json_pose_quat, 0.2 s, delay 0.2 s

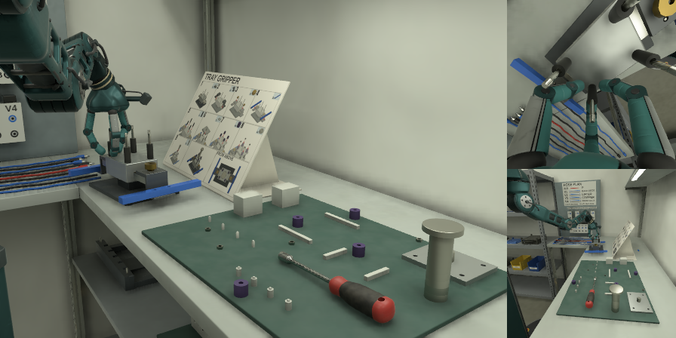R 671 188 103, 0 0 -100, -95 30 0, 28, tips 0 -22 152, 19 11 153, -19 11 153. Base. Camera -393 -400 361, 94 21 -26, 22 -98 0
{"arm": {"position": [0.671, 0.188, 0.103], "rotation": [0.002, 0.590, -0.808, 0.001], "gripper": 0.028, "thumb": [0.000, -0.022, 0.152], "index": [0.019, 0.011, 0.153], "middle": [-0.019, 0.011, 0.153]}, "base": [0.000, 0.000, 0.000]}

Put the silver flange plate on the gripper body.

{"arm": {"position": [0.671, 0.188, 0.114], "gripper": 0.030, "thumb": [0.000, -0.024, 0.152], "index": [0.021, 0.012, 0.153], "middle": [-0.021, 0.012, 0.153]}}
